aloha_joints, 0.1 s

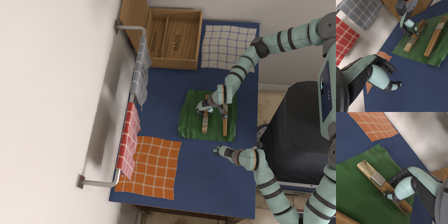R joints 56 18 -52 87 56 -105 96, 520 -7 27, -14 0 -99, 99 -1 -14, 16, tips 13 24 104, 18 53 105, 4 53 105. L joints 22 54 -28 131 56 -83 61, 432 197 82, 8 -4 -100, -94 34 -9, 30, tips 13 -18 104, 18 -61 105, 3 -61 105. Torso joints 235. Base. Camera 506 538 1364, 13 -37 -92, -99 -12 -9
[0.385, 0.939, -0.480, 2.286, 0.977, -1.453, 1.071, 0.37, 0.013, -0.018, 0.104, 0.018, -0.061, 0.105, 0.003, -0.061, 0.105, 0.973, 0.319, -0.908, 1.521, 0.974, -1.826, 1.681, 0.20, 0.013, 0.024, 0.104, 0.018, 0.053, 0.105, 0.004, 0.053, 0.105, 0.235, 0.000, 0.000, 0.000]

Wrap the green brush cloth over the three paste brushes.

[0.385, 0.939, -0.480, 2.286, 0.977, -1.453, 1.071, 0.37, 0.013, -0.018, 0.104, 0.018, -0.061, 0.105, 0.003, -0.061, 0.105, 0.972, 0.319, -0.908, 1.520, 0.974, -1.824, 1.680, 0.03, 0.013, 0.025, 0.104, 0.018, 0.053, 0.105, 0.004, 0.053, 0.105, 0.235, 0.000, 0.000, 0.000]
